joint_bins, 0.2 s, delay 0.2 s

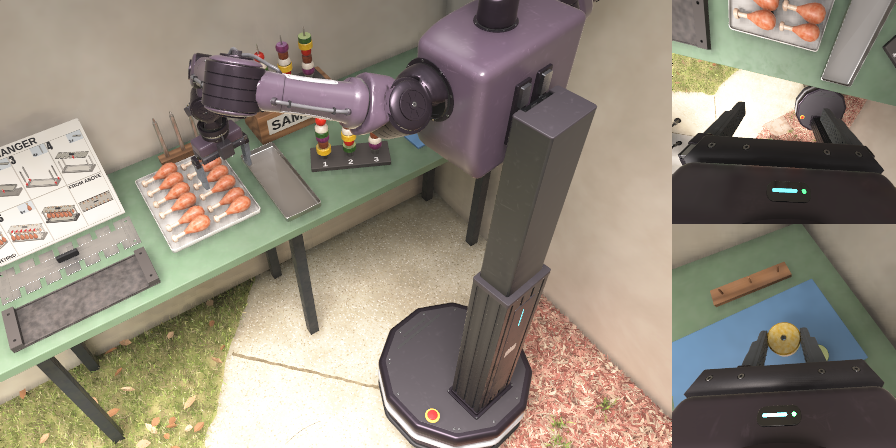R joints 64 74 -119 98 3 -42 -63, 480 -461 105, 62 -33 -71, -47 -88 0, 45. L joints -39 122 17 100 -60 20 121, 451 429 294, 0 0 -100, 0 -100 0, 110. Torso joints 945. Base. Camera -533 803 1245, 54 -37 -76, -63 -77 -7

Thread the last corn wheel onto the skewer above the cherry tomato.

131 120 134 153 111 99 138 81 128 128 128 128 128 128 128 255 128 128 128 128
